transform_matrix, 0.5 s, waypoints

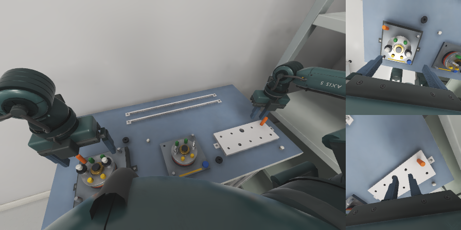R 361 -494 92, 0 0 -100, -43 -90 0, 27. L 330 134 190, 0 -1 -100, -1 -100 1, 107. Base. Camera 104 -25 531, 64 -21 -74, -32 -95 0
right matrix: 0.905 -0.426 0.001 0.361 -0.426 -0.905 0.002 -0.494 0.000 -0.003 -1.000 0.092; gripper: 0.027
left matrix: 1.000 -0.005 0.003 0.330 -0.005 -1.000 -0.006 0.134 0.003 0.006 -1.000 0.190; gripper: 0.107
base: 0.000 0.000 0.000

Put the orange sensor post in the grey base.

right matrix: 0.863 -0.505 0.000 0.355 -0.505 -0.863 0.000 -0.554 0.000 0.000 -1.000 0.096
left matrix: 1.000 -0.006 0.003 0.330 -0.005 -1.000 -0.005 0.134 0.003 0.005 -1.000 0.190
